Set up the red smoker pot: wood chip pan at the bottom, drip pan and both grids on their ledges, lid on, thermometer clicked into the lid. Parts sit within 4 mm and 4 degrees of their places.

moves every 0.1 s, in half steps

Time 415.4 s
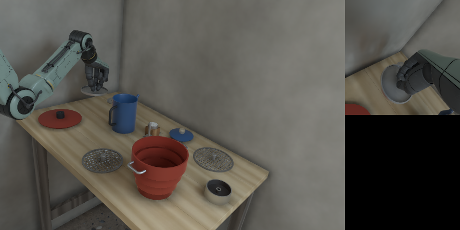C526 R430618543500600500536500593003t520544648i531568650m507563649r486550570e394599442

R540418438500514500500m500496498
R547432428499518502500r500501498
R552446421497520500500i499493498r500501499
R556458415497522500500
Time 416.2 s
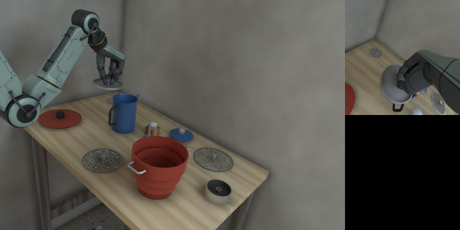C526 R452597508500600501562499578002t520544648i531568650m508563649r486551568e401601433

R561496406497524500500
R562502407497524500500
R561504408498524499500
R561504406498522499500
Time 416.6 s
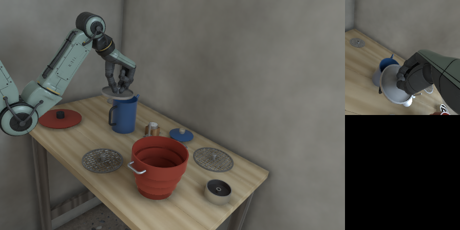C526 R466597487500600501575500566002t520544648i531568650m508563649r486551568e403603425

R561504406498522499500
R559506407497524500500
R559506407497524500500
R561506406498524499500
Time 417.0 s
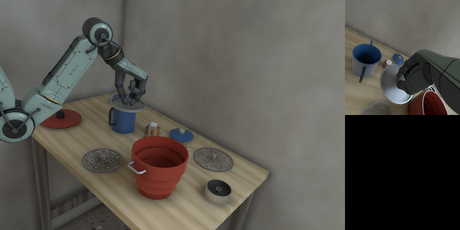C526 R479598467499600500585500552002t520544648i531568650m508563649r486551568e405604418

R559506407498524499500
R559504407498524499500
R561504408498524499500
R561506408498524499500t500509498m500497499
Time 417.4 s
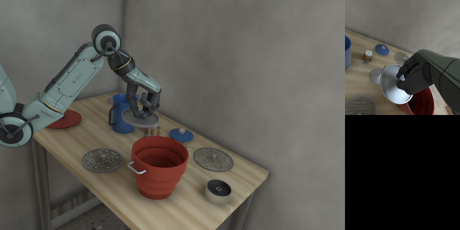C526 R492599446500600501593500536002t520544648i531568650m508563649r486551568e409603412

R559506407498522499500
R559504407498522499500
R557504413498522499500
R546504429498518499500
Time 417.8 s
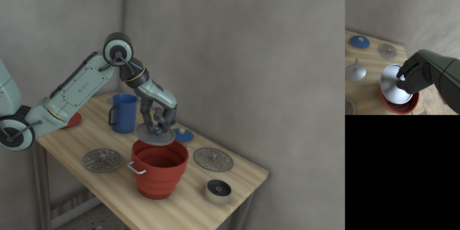C526 R505601426499600501598500520003t519544648i531568650m508564650r486551568e414602407

R533502450498514499500
R517500473498508499500
hold
hold
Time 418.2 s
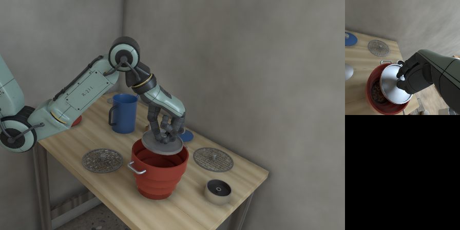C526 R509601419500600500599500513003t519544648i531568650m508564650r486551568e417601405

hold
R499518502
R499538502
R499552502
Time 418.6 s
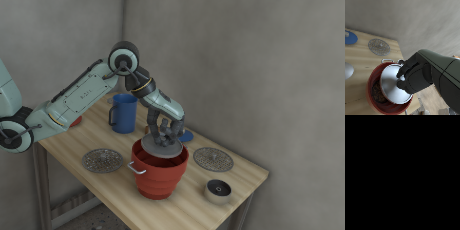C526 R509605419500600500599500513003t519544648i531568650m508564650r486551568e414602405

R499560502
R499572502
R500576500
R500570500
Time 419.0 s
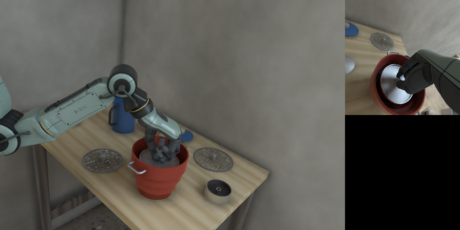C526 R509620420500600500599500513003t519544648i531568650m508564650r486551568e405605405

R500560500
R500546500t501509497i498492497
R498536499
R500526500
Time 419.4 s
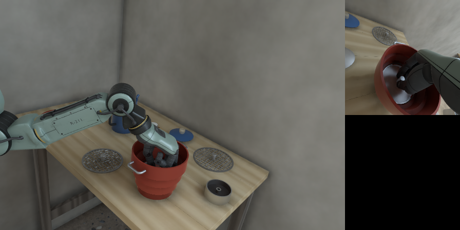C526 R509631420500600500599500513003t519544648i531568650m508564650r486551568e401606404

R499520502t501507498i499494498m500498499
R499510502t500502499i500498499m500499499
R498504499t500499500i500501500m500501500
hold
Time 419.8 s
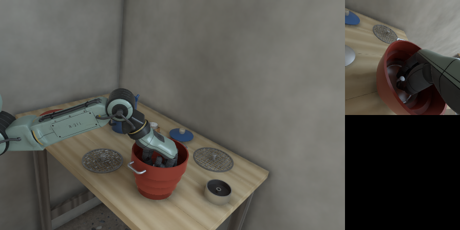C526 R509634420500600500599500513005t519543648i531568650m508564650r486551568e399606404

R500500500i500501500m500501500
Rt500499500i500501500m500502500
Rt500497500i500503500m500504500
Rt500493500i499507500m500510500r500499503
Rt500493500i499507500m500512500r500497507
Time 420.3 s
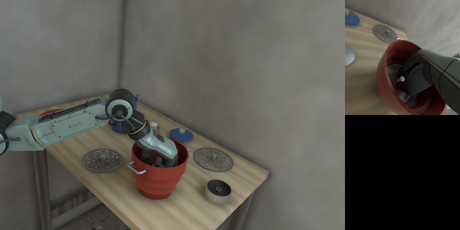C526 R509635420500600500599500513013t519539648i531573650m508570650r486551568e399606404

Rt500496500i500504500m500508500r500497508
Rt500499500m500502500r500499507
Rr500500505
R500496500
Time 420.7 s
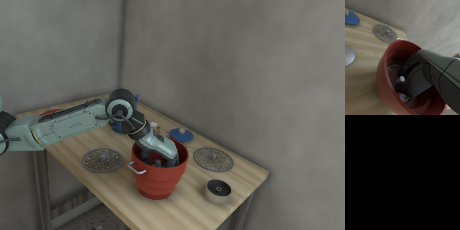C526 R509634420500600500599500513023t519535648i531577650m508577650r486548578e399606404

R500484500r500500502
R500466500t500498500i500502500m500502500
R500444500t500497500i500504500m500504500
R497426500500498500500
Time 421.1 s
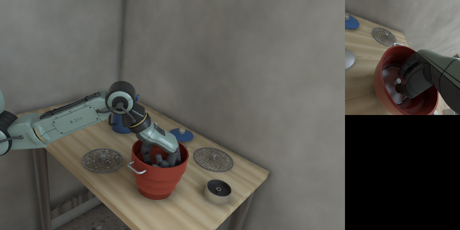C526 R509627420500600500599500513026t519533648i531579650m508579649r486548580e402606405

R492412504500486500500
R480408510499474502500
R462418522499470502500
R444436534499468502500
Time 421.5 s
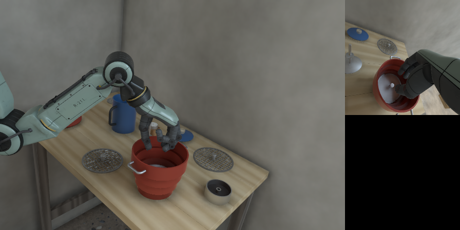C526 R505608422501600500596499528029t519532648i531581650m508580650r486549580e409604405

R425462542500468503500
R416486548500468503500
R413504549502466501500
R413516549502466501500
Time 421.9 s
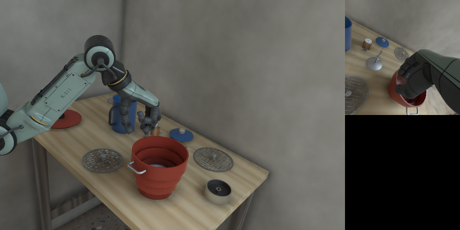C526 R487603432501600500586499551030t519532648i531581650m508580650r486549580e402606405

R415526547500468503500
R417536546500468503500
R425552542500468503500
R437566536502468501500
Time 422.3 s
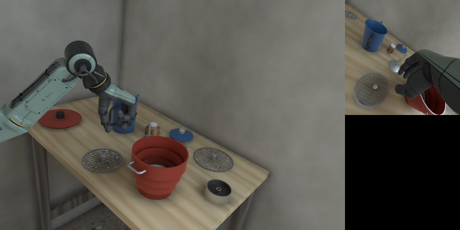C526 R470611442501600499571500570030t519532648i531581650m508580650r486549580e386608404

R453580528502474501500
R467584518502482501500
R481570509502490501500
R493550503500496500500
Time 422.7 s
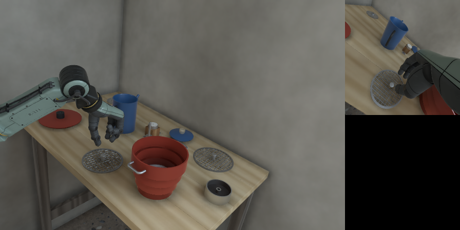C526 R462628446500600500560500580030t519532648i531581650m508580650r486549580e373608402

R500526500
R500510500
hold
hold
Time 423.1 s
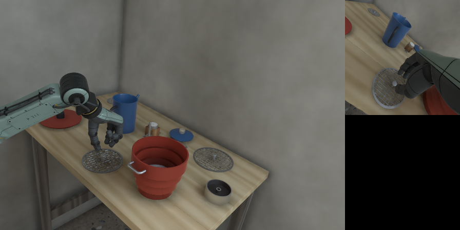C526 R462631446500600500560500580030t519532648i531581650m508580650r486549580e371608401

R498518499
R498538499
R498546499
R498544499t500502500i500497500m500499500
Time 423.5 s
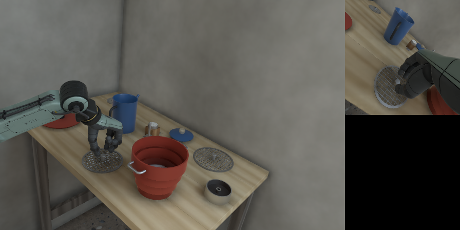C526 R462638446500600500560500580030t519532648i531581650m508580650r486549580e368608400

R498534499t500505500i500494500m500496500
R500522500i500494500
R500510500t500504500i500494500m500496500
R499504502t500504500i500494500m500496500
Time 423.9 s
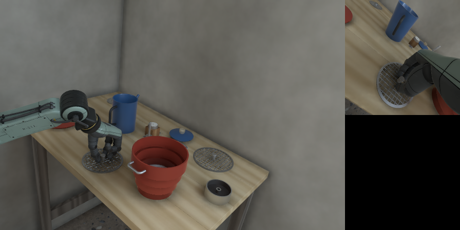C526 R461644446500600500560500580019t519537648i531574650m508576650r486549580e366608400

Ri500494499m501496500
Rt500504500i500494499m501496500
Rt500504500i500495500m500496500
Rt500504500i499500500m500495500
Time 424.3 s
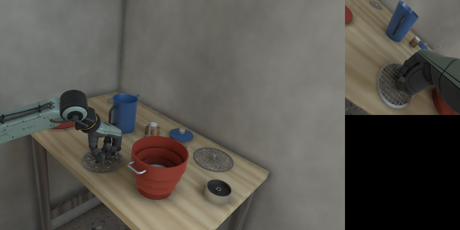C526 R461644446500600500560500580009t519541649i531568650m508571650r486549580e366608400

Rt500505500m500495500
Rt500499500m500495500
Rt501503499i500496499m500499499
Rt501507497i499493498m499498498r500500497
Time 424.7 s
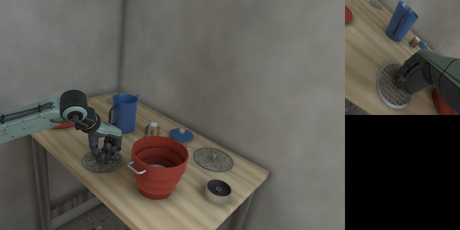C526 R461644446500600500560500580007t519542649i531568650m508568650r486549580e366608400

R500498500t501512496i499493498m499497497r500500496
R500484500
R501466498501502498500t501507498i499496499m500498499r500500497
R501442498500510500500i499495499r500500497
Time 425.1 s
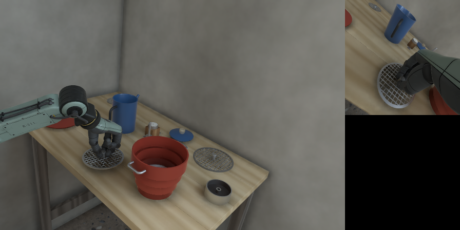C526 R461639446501600500561500579005t519544648i531568650m508568649r486549575e367608400

R504422498502518501500r500500497
R510408497500526500500t501508498i499494498m500497499r500501497
R513402492500532500500t501509498r500501497
R524402488500532500500r500501497
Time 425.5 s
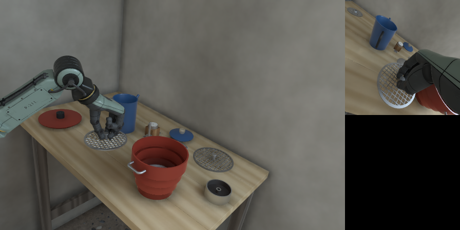C526 R464618445501600500576499565004t519544648i531567650m508568649r486550571e373608401

R536406481499532502500t501510497r500501497
R551418473499532502500
R565434465499532502500m500496498r500501498
R578458457500532500500
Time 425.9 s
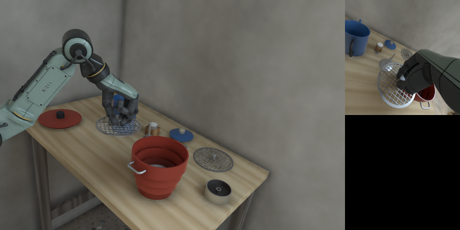C526 R476602438500600500590500544004t519544648i531567650m508568649r486551568e392607406

R585480453500532500500
R589496451500534500500
R591502449498532499500
R589506451498528499500
